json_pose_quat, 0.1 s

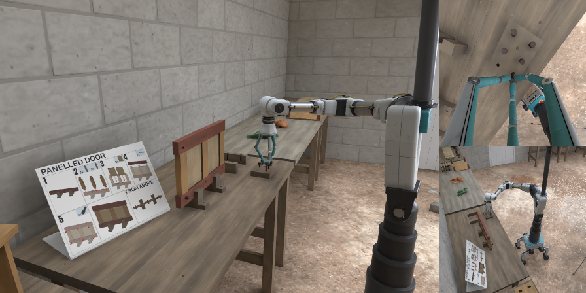R 632 -210 897, 1 0 -100, -98 -19 -1, 7, tips 0 -11 198, 8 5 199, -8 5 199. Base. Camera -79 1221 1439, 55 -79 -28, -82 -57 0
{"arm": {"position": [0.632, -0.210, 0.897], "rotation": [0.002, -0.772, 0.636, -0.002], "gripper": 0.007, "thumb": [0.000, -0.011, 0.198], "index": [0.008, 0.005, 0.199], "middle": [-0.008, 0.005, 0.199]}, "base": [0.000, 0.000, 0.000]}

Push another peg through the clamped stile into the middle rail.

{"arm": {"position": [0.632, -0.187, 0.924], "rotation": [0.039, -0.771, 0.635, -0.035], "gripper": 0.028, "thumb": [0.000, 0.011, 0.189], "index": [-0.021, -0.012, 0.184], "middle": [0.021, -0.013, 0.183]}}
